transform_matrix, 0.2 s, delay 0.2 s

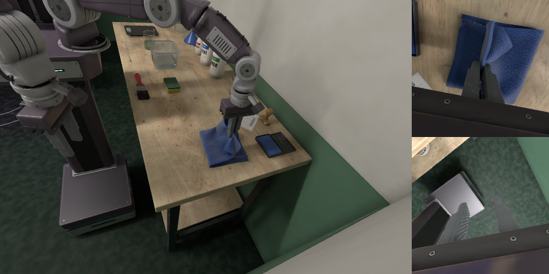R 381 126 153, 0 0 -100, 93 -36 0, 40. L 395 615 83, 5 6 -100, -11 -99 -7, 6. Camera 781 271 574, -58 36 -73, 37 92 15
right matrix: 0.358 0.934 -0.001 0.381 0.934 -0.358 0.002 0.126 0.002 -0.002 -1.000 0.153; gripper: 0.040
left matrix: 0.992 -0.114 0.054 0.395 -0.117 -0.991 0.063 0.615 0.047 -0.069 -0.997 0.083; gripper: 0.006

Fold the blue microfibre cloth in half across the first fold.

right matrix: 0.358 0.934 -0.001 0.381 0.934 -0.358 0.002 0.126 0.001 -0.002 -1.000 0.153
left matrix: 0.990 -0.111 0.088 0.398 -0.121 -0.985 0.120 0.637 0.073 -0.130 -0.989 0.045; gripper: 0.004
